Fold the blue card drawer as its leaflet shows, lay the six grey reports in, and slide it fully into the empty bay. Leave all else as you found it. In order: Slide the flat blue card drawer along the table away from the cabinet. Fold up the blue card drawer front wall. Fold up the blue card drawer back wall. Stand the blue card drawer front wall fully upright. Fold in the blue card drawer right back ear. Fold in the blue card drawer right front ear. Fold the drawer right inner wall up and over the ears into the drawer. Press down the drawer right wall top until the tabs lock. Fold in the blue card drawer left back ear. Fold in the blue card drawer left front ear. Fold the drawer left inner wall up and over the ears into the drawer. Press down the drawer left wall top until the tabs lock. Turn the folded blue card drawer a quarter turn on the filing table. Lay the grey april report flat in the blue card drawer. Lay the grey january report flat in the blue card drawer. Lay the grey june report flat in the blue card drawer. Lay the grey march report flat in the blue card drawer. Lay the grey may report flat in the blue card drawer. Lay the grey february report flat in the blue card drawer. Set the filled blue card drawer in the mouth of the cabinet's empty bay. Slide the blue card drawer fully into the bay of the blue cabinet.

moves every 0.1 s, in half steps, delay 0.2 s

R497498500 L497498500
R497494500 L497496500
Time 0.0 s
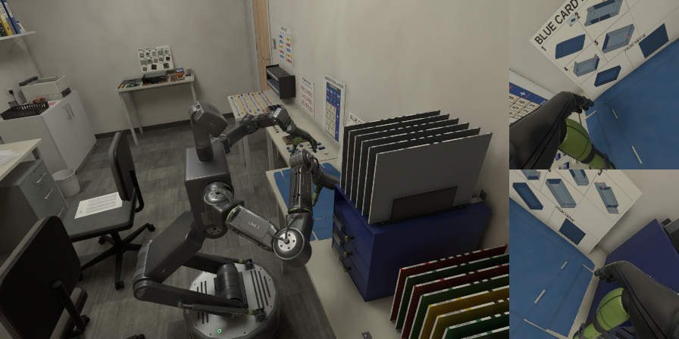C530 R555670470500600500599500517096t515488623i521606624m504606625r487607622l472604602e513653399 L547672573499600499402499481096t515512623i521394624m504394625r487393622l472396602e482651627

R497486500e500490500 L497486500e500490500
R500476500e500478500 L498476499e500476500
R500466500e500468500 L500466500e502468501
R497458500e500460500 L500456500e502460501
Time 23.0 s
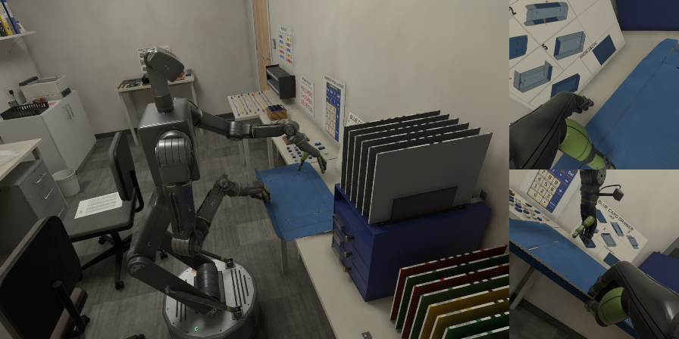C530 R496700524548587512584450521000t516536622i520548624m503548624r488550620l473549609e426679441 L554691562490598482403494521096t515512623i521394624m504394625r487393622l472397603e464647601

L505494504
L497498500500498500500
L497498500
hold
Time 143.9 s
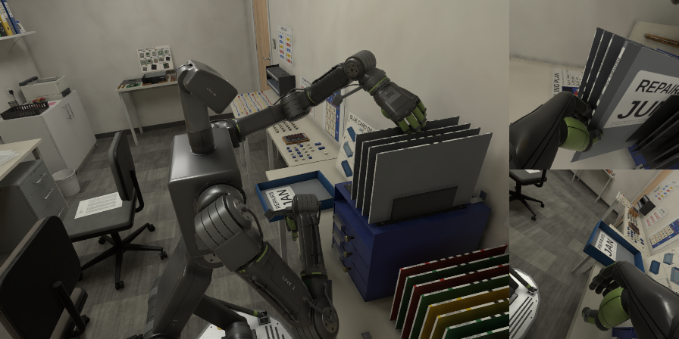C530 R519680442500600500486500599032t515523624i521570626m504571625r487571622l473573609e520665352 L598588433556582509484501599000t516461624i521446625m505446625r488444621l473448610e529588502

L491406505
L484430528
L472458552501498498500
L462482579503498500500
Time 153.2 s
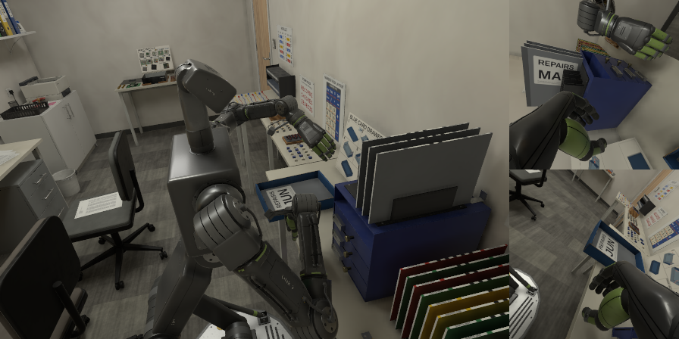C530 R518680442500600500486500599032t515523624i521570626m504571625r487571622l473573609e520665352 L554629488556582508481504598034t515478625i521429626m504429625r488428621l472426609e469610556

L538420454492502497500t500494500i500506500m500505500r500505500l500505500
L540422448492502497500e578472467
L541426443491500498500m500505500l500505500
L541432438491500498500t500495499i500503499m500501500r500502500
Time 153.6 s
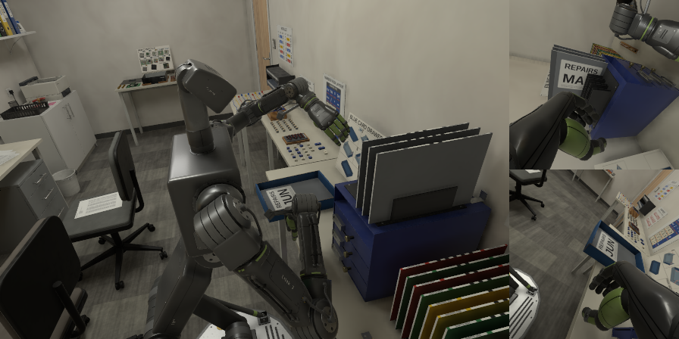C530 R518680442500600500486500599032t515523624i521570626m504571625r487571622l473573609e520665352 L563611479558582501483510598028t515475625i521432626m504431625r488430621l472428609e487608550

L543436432492500497500t500500499i500501500m500501500
L544436430492500497500t500501500r500501500l500501500
L544438430492500497500i500499500
L544438430492500497500
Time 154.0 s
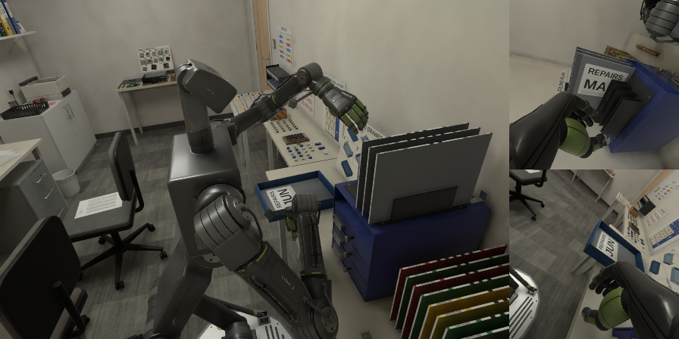C530 R518680442500600500486500599032t515523624i521570626m504571625r487571622l473573609e520665352 L573596465558581496483516597021t515471624i521435625m504434625r488433621l472431609e503601541

L542438429491500498500
L542444429490500497500
L544452430491500495500t500499500r500502500l500502500
L545468429492500497500t500494499i500502500m500501500e535474439
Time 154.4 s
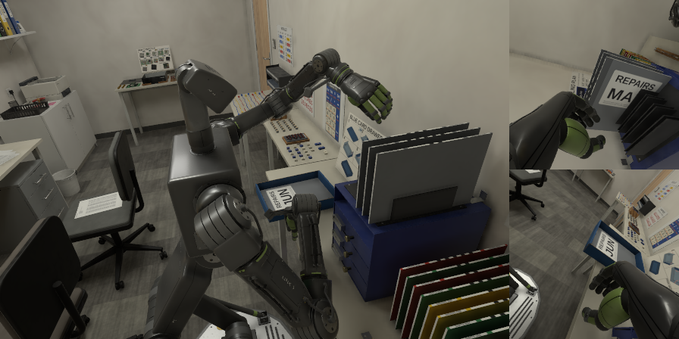C530 R518680442500600500486500599032t515523624i521570626m504571625r487571622l473573609e520665352 L584583449559580491484523596023t515472625i521435625m504434625r488434621l472432609e517593527

L545482426492500497500t500498500m500502500e531478438
L546496424492500497500t500494499
L542504429494500498500t500501500i500499500m501500500
L524502456i500500501m500501500
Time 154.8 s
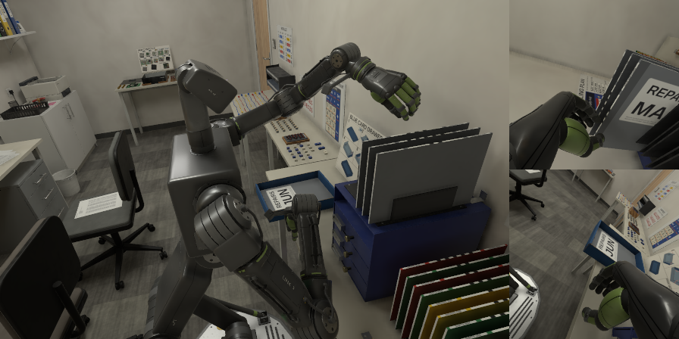C530 R518680442500600500486500599032t515523624i521570626m504571625r487571622l473573609e520665352 L594577433560579486484528595018t515469624i521436625m504436625r488436621l472434609e525587513

L505500486497500498500
Li500501500
L496498505
L496504502
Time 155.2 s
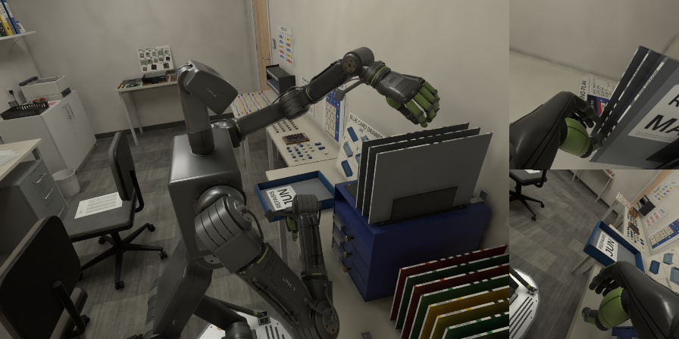C530 R519680441500600500486500599032t515523624i521570626m504571625r487571622l473573609e520665352 L599578424560578485484531594018t515470624i521436626m504437625r488436621l472434609e528586504

L498528499
L500552497r500501500l500501500
L501554496t500495499i500503499m500501500
L500544497503500500500t500496500i500505500m500504500r500504500l500505500
